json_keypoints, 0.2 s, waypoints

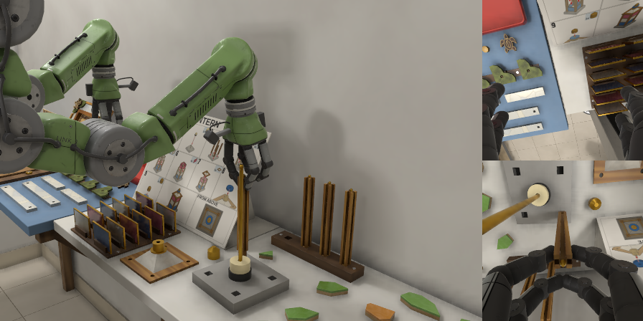R 542 -73 209, 17 3 -98, -17 98 0, 10, tips 18 -12 145, 18 14 146, -18 5 142, -18 -5 142. L 360 401 223, 0 0 -100, 0 -100 0, 126, tips 18 74 147, 18 -74 147, -18 -74 147, -18 74 147. Base. Camera 60 -925 561, 45 84 -30, 88 -47 1
{"right": {"points": [521.1, -77.1, 326.9, 544.1, -88.1, 208.7, 539.0, -58.7, 208.7], "thumb": [18.4, -12.1, 145.4], "index": [18.4, 13.7, 145.5], "middle": [-18.4, 4.6, 142.3], "ring": [-18.4, -4.7, 142.3]}, "left": {"points": [360.3, 401.4, 343.2, 360.0, 328.3, 223.2, 360.1, 474.4, 223.2], "thumb": [18.4, 74.0, 146.6], "index": [18.4, -74.1, 146.5], "middle": [-18.4, -74.1, 146.5], "ring": [-18.4, 74.1, 146.5]}, "base": [0.0, 0.0, 0.000]}

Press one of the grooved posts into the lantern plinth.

{"right": {"points": [522.7, -79.0, 325.3, 544.8, -85.3, 207.1, 541.3, -65.6, 207.1], "thumb": [18.4, 17.0, 128.2], "index": [18.4, -28.0, 117.4], "middle": [-18.4, -27.8, 118.9], "ring": [-18.4, 27.8, 118.0]}, "left": {"points": [359.7, 401.4, 343.4, 359.4, 328.4, 223.4, 359.5, 474.5, 223.4]}, "base": [-0.2, 0.0, 0.000]}
